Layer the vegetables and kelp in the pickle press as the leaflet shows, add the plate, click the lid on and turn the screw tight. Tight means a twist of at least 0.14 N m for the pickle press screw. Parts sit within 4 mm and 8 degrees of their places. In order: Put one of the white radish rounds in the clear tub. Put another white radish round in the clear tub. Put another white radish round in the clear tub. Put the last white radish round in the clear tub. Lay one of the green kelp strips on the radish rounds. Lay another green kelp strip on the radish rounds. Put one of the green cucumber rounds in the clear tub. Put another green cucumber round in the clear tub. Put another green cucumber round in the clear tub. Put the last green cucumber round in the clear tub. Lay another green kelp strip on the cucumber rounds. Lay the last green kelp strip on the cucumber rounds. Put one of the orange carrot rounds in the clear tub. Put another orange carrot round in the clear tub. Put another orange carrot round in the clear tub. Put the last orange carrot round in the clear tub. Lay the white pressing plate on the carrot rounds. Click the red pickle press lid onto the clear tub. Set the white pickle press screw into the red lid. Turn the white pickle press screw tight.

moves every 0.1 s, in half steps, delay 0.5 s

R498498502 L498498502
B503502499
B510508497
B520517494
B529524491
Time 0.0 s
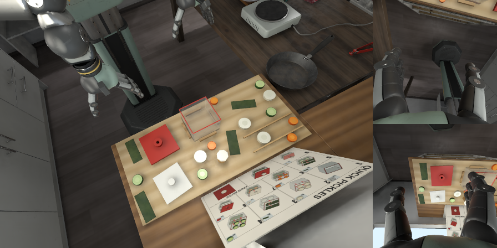C564 R429619329500600500584500554126t500425645i523574647m500574647r477574647e357538335 L491618407500600499416500446126t500576645i523426647m500426647r477426647e521536473

B538530488
B544535486
B548539485
B548539485
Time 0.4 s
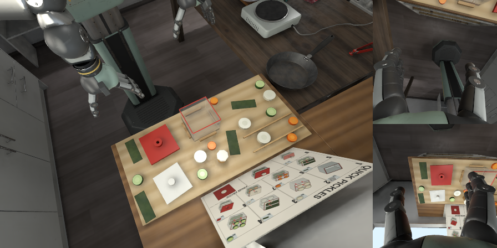C564 R432618328501600499585500553126t500425645i523574647m500574647r477574647e362538334 L494617405501600499415500447126t500576645i523426647m500426647r477426647e526536470

B548539485
B546537485
B541533487
B534527489
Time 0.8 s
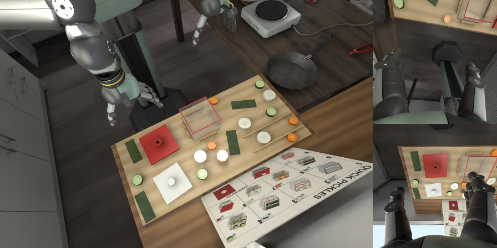C564 R451619317500600500587500550126t500425645i523574647m500574647r477574647e379538327 L516618392500600499413500450126t500576645i523426647m500426647r477426647e549536457

B526521492
B516514495
B506506498
hold
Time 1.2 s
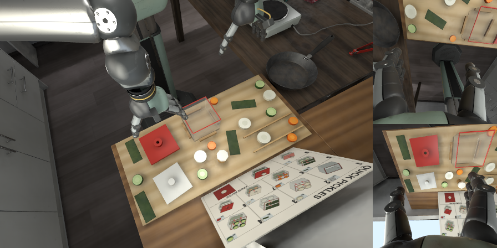C564 R469619306500600500589500546126t500425645i523574647m500574647r477574647e397537319 L537618378500600499411499454126t500576645i523426647m500426647r477426647e573536442

hold
hold
hold
hold
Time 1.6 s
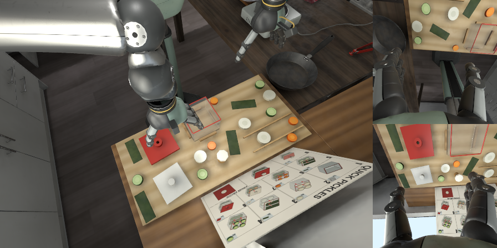C564 R476619302500600500590500544126t500425645i523574647m500574647r477574647e404537316 L545618372500600499410499456126t500576645i523426647m500426647r477426647e582536435

hold
R496498504
hold
hold
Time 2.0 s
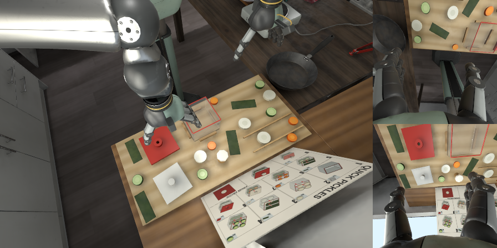C564 R475619302500600500590500544126t500425645i523574647m500574647r477574647e404538316 L544618373500600499410500456126t500576645i523426647m500426647r477426647e582536435

hold
Ri500505498r500505498
Ri500514493r500514493
Ri500523487r500523487
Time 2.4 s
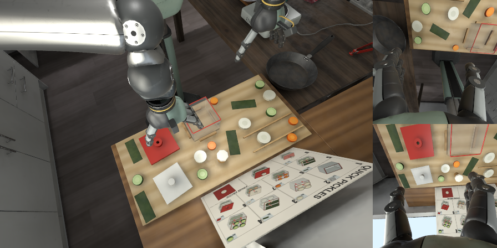C564 R475619302500600500590500544126t500425645i523574647m500574647r477574647e404538316 L545618373500600499410500456126t500576645i523426647m500426647r477426647e582536435

hold
Ri500513491r500513491
Ri500509493r500509493
hold
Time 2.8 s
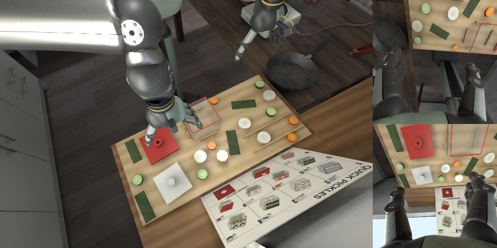C564 R475619302500600500590500544126t500425645i523578645m500574647r477578645e404538316 L545618372500600499410500456126t500576645i523426647m500426647r477426647e582536435

hold
Ri500501499r500501499
Li500495498r500495498
Li500487494r500487494
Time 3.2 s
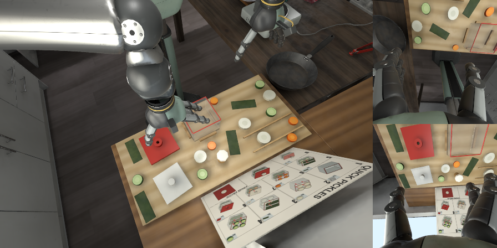C564 R475619302500600500590500544126t500424645i523598633m500574647r477598633e404538316 L545618373500600499410500456126t500576645i523426647m500426647r477426647e582536435

Li500477487r500477487
hold
Li500484489r500484489
Li500491492r500491492
hold
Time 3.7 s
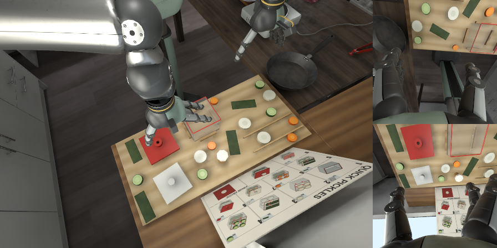C564 R475619302500600500590500544126t500424645i523602630m500574647r477602630e404538316 L545618372500600499410500456126t500576645i523421645m500426647r477421645e582536435

hold
R500498502500504500500t500502500m500499500 L499504492500498500500t500498500m500502500
R502500502500512500500t500505500m500495500e510492505 L501512482t500495500i500499500m500505500r500499500e492492479
R506500500500520500500t500508500m500492500e513484507 L505526464500494500500t500492500m500508500e483480466
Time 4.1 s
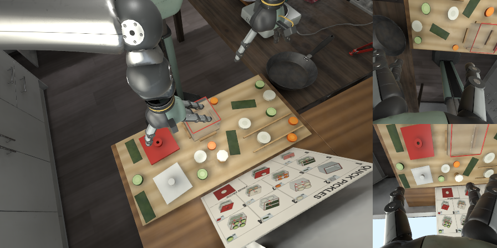C564 R475619302500600500590500544126t500424645i523602629m500574647r477602629e404538316 L545618372500600499410500456126t500576645i523400632m500426647r477400632e582536435

R510500499500530498500t500510500m500490500e515484509 L508538449500492498500t500490500m500510500e478478450
R514508499500540498500t500510500m500490500e519484510 L511548441500490498500t500490500m500511500e481494438
R518518500500548498500t500509500m500489500e525486510 L511552439500490500500t500491500m500511500
R520530500500552498500t500507499m500489499e528494506 L513554437500490500500t500493500m500511500
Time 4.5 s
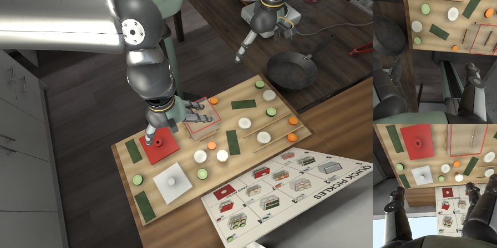C564 R476619302500600500591500540126t500427645i523602629m500572647r477602629e405537316 L545619371500600500411500455126t500574645i523397629m500428647r477397629e581536434

R522538500500554498500t500506499m500489499e528510500 L513554439500490498500t500494500m500511500
R520548500500554498500t500506500m500490500 L511554439500488498500t500494500m500511500
R518556500500554498500t500507500m500489500 L509554439498488498500t500493499m500511500
R520558500498554498500t500508500m500494500 L511554439498490498500t500492499m500510500e483546440
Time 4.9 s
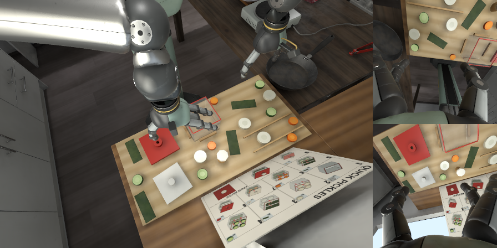C564 R479621302501600500599499513103t500438646i523602629m500559647r477602629e409533319 L548629358500600501414501449103t500562646i523397629m500441647r477397629e577534422

R522558502498554498500t500509500m500495500 L511554439500490500500t500492499m500505500e479546440
R522558502498554498500t500509500m500495500 L511556441500490500500t500491500m500504500
R520558500498552498500t500509500m500496500 L511556441500490498500t500491500
R516556501498546498500t500498500m500498500 L511556441500490498500t500501500m500504499
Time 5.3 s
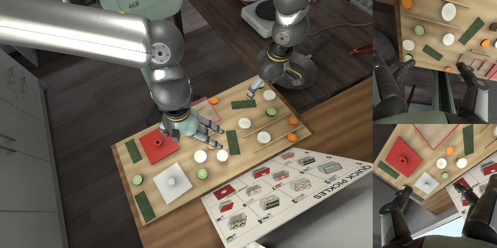C564 R484632301501600500596499472084t500444645i523602629m500546647r477602629e414538317 L551642344501600501419502442083t500555646i523397629m500454647r477397629e573541408

R514554503500538498500t500504500i500498502m500488499r500498502 L511556443498490498500t500493500i500502502m500516498r500502502
R510546501500528498500t500498499i500501500m500499500r500501500 L508556454498492500500t500501500i500501500m500499500r500501500
R506538500498518500500t500503499e518524501 L505552466500494500500t500496500m500496501
R502524502498508500500t500504500 L503536482t500497500i500498498m500492501r500498498
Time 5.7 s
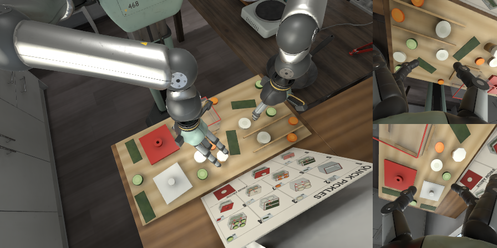C564 R489645300502600498577497436068t500454645i523602629m500540646r477602629e419549315 L555655330502600503423503436068t500546645i523397629m500460647r477397629e568550395

R500512504t500501500m500501500 L500520494498498498500
R498504504t500508500i500499501m500487498r500499501 Li500496496r500496496
Rt500501500i500501499m500501500r500501499 L498500502i500496496r500496496
Rt500502500 L498500502
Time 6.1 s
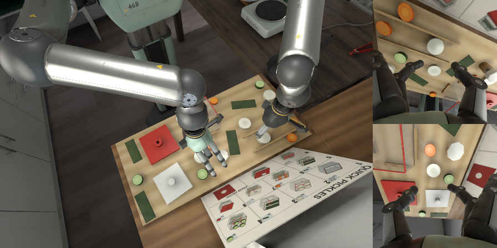C564 R492656300502600497560497420064t500454645i523602630m500536646r477602630e423556315 L557667320502600503427504431062t500544645i523400632m500464647r477400632e560560385

hold
hold
R498498502500502500500
R498498502
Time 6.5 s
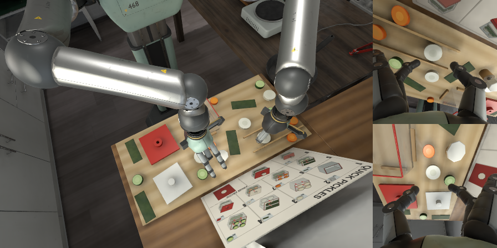C564 R492657301502600497560496420054t500459645i523601630m500532646r477601630e423557315 L557670319503600503428504431062t500542645i523400632m500461647r477400632e559562383

hold
hold
hold
L498496504
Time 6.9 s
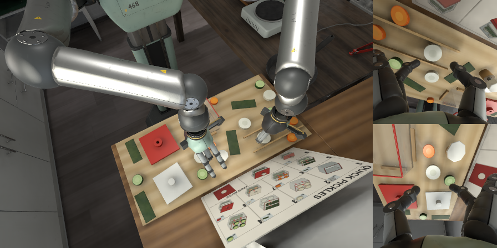C564 R492658300502600497559496420061t500459645i523601630m500539646r477601630e423558315 L557670319503600503428504431062t500542645i523400632m500461647r477400632e559562383

R498498504
L498496504
hold
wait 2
R494506500
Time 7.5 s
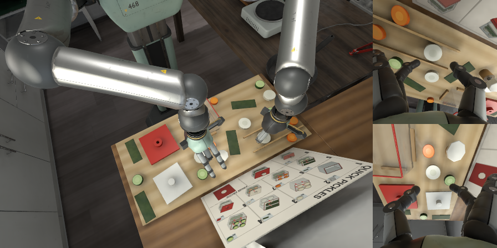C564 R492658301502600497559496419062t500459645i523601630m500539646r477601630e423558315 L557670319503600503428504431062t500541645i523400632m500461647r477400632e559562384

R492520499
R494540500
R498554502
R500564502
R500568502500498498500
R498568504e516538503
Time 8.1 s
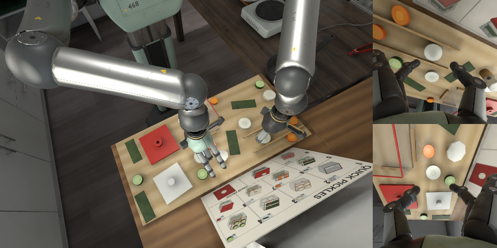C564 R492659300502600497559496419062t500459645i523601630m500539646r477601630e423559314 L557670319503600503428504431062t500541645i523400632m500461647r477400632e559562384

R498560504
R498542502
R498526502
R498510502
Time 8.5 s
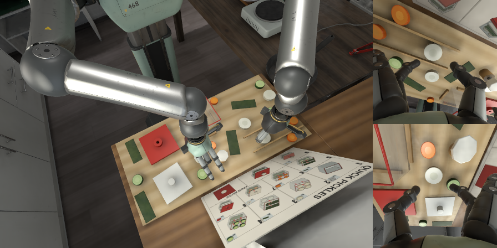C564 R491671300502600497559497420062t500459645i523601630m500539646r477601630e425568314 L557670319503600503428504431062t500541645i523400632m500461647r477400632e559562384

R498508504
hold
hold
R500504504
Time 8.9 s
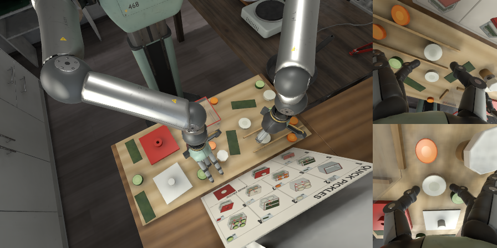C564 R491683300502600497560497420062t500459645i523601630m500539646r477601630e427573315 L557670319503600503428504431062t500541645i523400632m500461647r477400632e559562384

R500500504t500502500m500498500
Rt500505500m500495500
R500500504t500509500m500491500
Rt500512500m500489500
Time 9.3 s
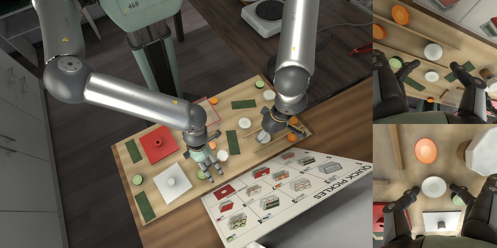C564 R491683300502600498560497420061t500459644i523601630m500539646r477601630e428573315 L557670319503600503428504431062t500541645i523400632m500461647r477400632e559562384

Rt500502500i500501499m500498500r500501499
Rt500504500i500499501m500495499r500499501
R500498500i500497502r500497502
R500486502t500505500i500497503m500495499r500497503
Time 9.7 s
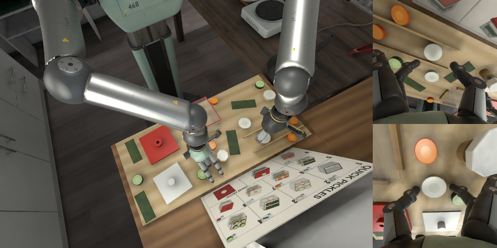C564 R491683300502600498560497420058t500460644i523601630m500536646r477601630e427573315 L557670319503600503428504431062t500541645i523400632m500461647r477400632e559562384

R500468504i500497502r500497502
R499438508496498498500i500495504r500495504
R499414516494494498500i500496503r500496503
R499408532493486493500i500496503r500496503e476436496
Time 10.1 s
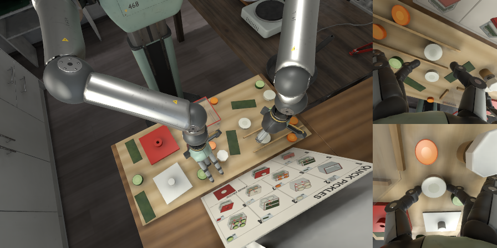C564 R492683301502600498560497420048t500464645i523600632m500530646r477600632e427573315 L557670319503600503428504431062t500541645i523400632m500461647r477400632e559562384

R502412546489478489500e472436498
R504430552487476487500e472456498
R503454558487474487500
R505478559487472485500
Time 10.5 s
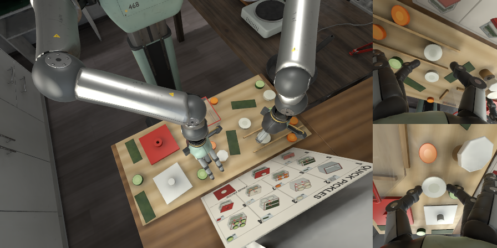C564 R492671302504600495561494421047t500465645i523595636m500530646r477595636e424566314 L557670319503600503428504431062t500541645i523400632m500461647r477400632e559562384

R507492559487472483500i500498501r500498501
R505498561488472481500
R505500561488472481500
R505500559490472481500
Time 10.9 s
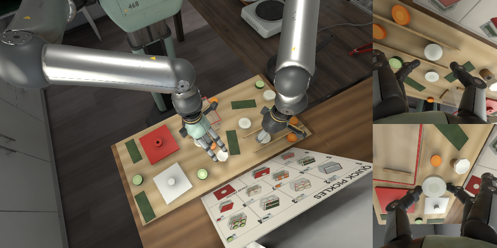C564 R493656313514598487573481435047t500465645i523593637m500530646r477593637e417555313 L557670319503600503428504431062t500541645i523400632m500461647r477400632e559562384

R505506555492474481500e482516495
R504524547493478483500e486526495
R503544536497482488500
R500562522499490492500
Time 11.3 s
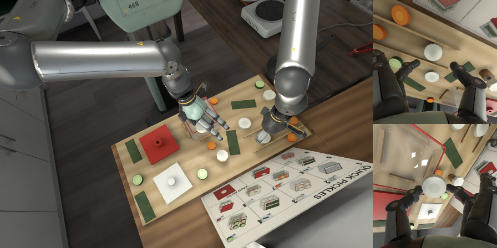C564 R496655326531593482581465454047t500465645i523591638m500530646r477591638e413556312 L557670319503600503428504431062t500541645i523400632m500461647r477400632e559562384

R499574510498496496500
R500560504
R498536502e502524498
R498514502
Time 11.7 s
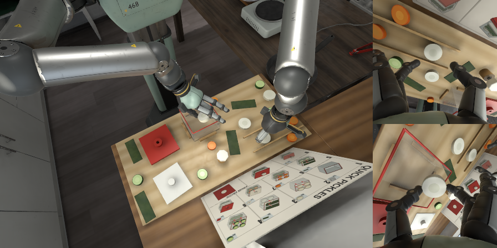C564 R497660336544588484583453471047t500465645i523591638m500530646r477591638e410562311 L557670319503600503428504431062t500541645i523400632m500461647r477400632e559562384

R498504502
hold
R500498502
R500498502
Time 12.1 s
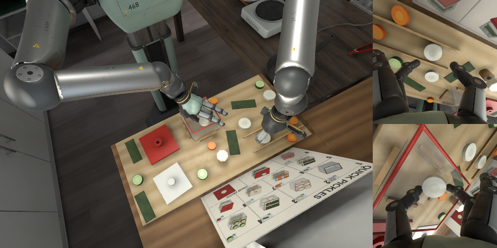C564 R497673336546588484583452472047t500465645i523591638m500530646r477591638e410572311 L557670319503600503428504431062t500541645i523400632m500461647r477400632e559562384

hold
hold
R502498502 L504504504
R506500504 L508514505
R510502505502502500500 L508528505
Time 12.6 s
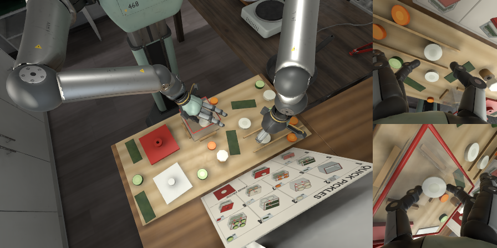C564 R497674337546587484583451472047t500465645i523591638m500530646r477591638e410572311 L557670319503600503428504431062t500541645i523400632m500461647r477400632e559562384

R512504505 L506540504
R508510505500502500500 L504546504
R504514502 L500544504498500502500
R500512502 L498532502e496534496
R498508502t500503500m500497500 L498518502500500500500e492530495
